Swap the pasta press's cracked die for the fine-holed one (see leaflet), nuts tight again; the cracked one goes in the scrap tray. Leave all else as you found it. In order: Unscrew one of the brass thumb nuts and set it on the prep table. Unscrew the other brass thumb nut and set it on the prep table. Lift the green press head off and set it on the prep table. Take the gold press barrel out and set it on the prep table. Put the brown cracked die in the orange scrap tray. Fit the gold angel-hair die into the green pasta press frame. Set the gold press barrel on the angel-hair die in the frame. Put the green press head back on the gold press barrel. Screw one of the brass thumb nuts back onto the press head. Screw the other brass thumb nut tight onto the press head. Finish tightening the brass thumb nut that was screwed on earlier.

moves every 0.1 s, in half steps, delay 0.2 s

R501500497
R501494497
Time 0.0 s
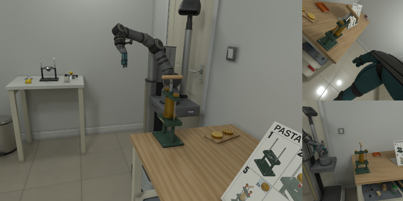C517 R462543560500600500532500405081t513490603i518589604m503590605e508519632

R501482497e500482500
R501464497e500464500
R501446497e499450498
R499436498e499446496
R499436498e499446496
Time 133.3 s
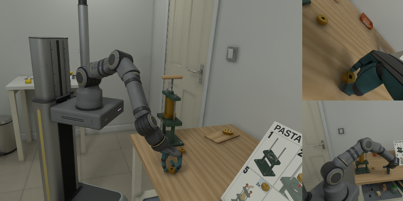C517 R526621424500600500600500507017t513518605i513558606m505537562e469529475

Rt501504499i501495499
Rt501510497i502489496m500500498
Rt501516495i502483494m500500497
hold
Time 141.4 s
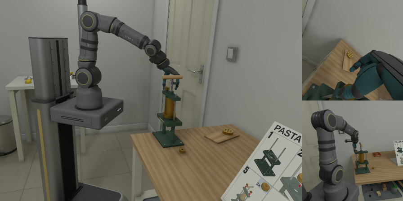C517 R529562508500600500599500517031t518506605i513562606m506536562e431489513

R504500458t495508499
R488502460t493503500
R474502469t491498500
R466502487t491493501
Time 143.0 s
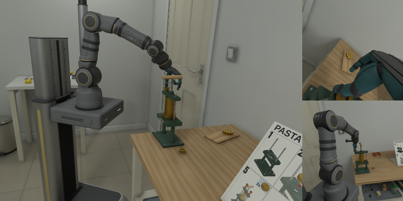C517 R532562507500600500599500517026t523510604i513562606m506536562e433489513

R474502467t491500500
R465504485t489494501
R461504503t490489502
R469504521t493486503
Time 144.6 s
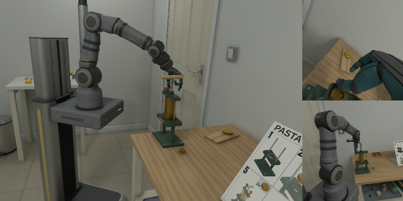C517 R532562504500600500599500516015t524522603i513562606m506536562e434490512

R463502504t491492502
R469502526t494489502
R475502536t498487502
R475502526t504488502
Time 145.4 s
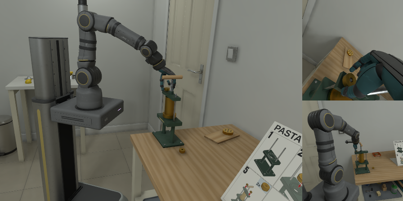C517 R523562505500600500599500516025t509512605i513562606m506536562e427489514

hold
Rt500503500
hold
R505500490
R511500477
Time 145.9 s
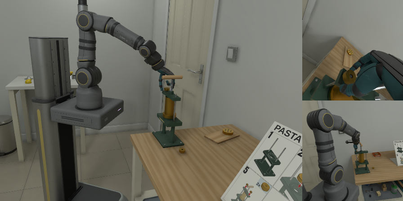C517 R523562504500600500599500516021t513515605i513562606m506536562e426489515

R517500477
R519500493
R515500512
R506498523
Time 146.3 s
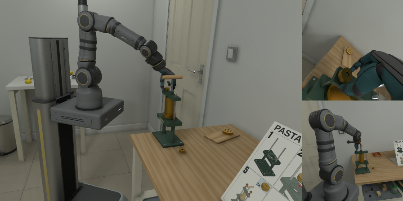C517 R525563501500600500599500516021t513516605i513562606m506536562e428489514

R503500527
R504500530t503503500
R514500529t504505500
R523500524t505508500
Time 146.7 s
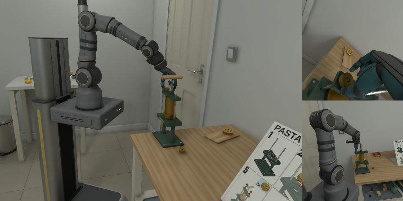C517 R525562504500600500599500516025t509512605i513562606m506536562e428489514

R526500520t505510499
R521500524t502512499
R502498518t499513499
R476500504t498509499
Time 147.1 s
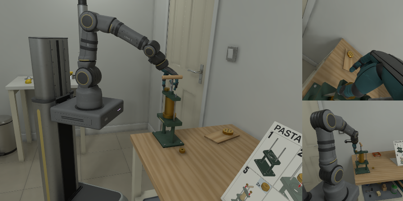C517 R528562508500600500599500516025t516511605i513562606m506536562e430489514

R464500475t498500500
R474500439t498496500
R494500434t499495501
R511500458t497496500
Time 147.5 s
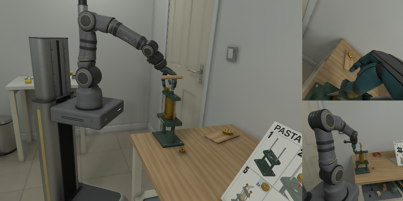C517 R525562508500600500599500516016t514521604i513562606m506536562e428489514

R514500491t495499500
R508500516t496500500
R503500527t498502500
R506500528t500505500
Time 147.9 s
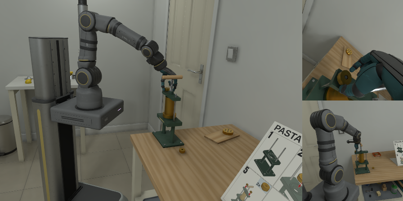C517 R525562502500600500599500516024t512513605i513562606m506536562e429489514

R513500525t502506499
R522498522t504508499
R527498522t505511499
R522500526t504514499
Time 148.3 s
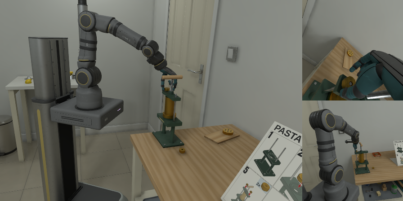C517 R526562506500600500599500516029t509508605i513562606m506536562e428489514

R505500520t502516499
R478500504t500512498
R462498482t499501500
R465498459t498495501
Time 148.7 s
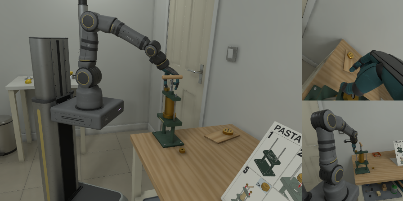C517 R528563510500600500599500516016t514520604i513562606m506536562e430489514

R478500455
R491500467
R496500482t499498500
Rt500499500
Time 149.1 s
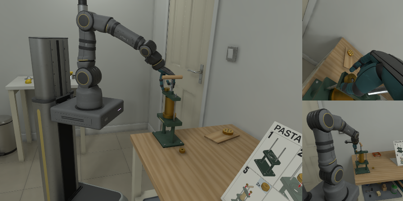C517 R523562505500600500599500516019t513518605i513562606m506536562e426489515

hold
hold
R507500485
R514500474
R519500483
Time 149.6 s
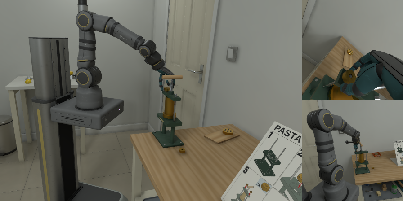C517 R522562504500600500599500516020t513516605i513562606m506536562e426489514

R520500502
R511500519
R505500526
R504500528
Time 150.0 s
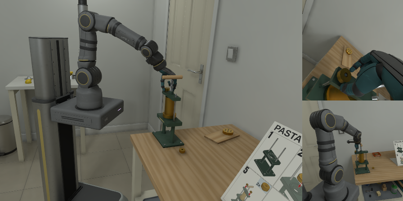C517 R525562502500600500599500516021t513516605i513562606m506536562e429489513

R509500531t503504500
R518500528t505506500
R525500523502500499500t505509500
R525500523t504512499
